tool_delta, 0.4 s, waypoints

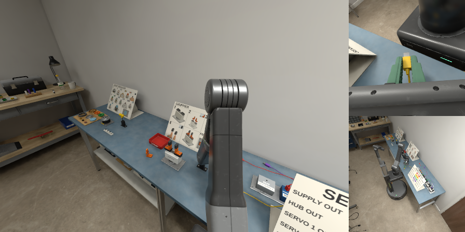R 240 607 271, 13 54 -83, -98 18 -3, 15. Base. Camera 685, 0 50 87, 100 0 0

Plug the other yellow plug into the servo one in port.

R528454425488488578485
